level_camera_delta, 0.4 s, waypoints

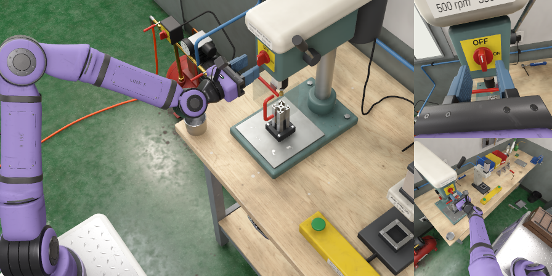R 10 1166 1048, 82 -1 58, 58 -1 -82, 40. Camera 2462, -7 81 58, 100 9 0

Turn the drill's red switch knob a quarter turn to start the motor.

R525494519500500500496
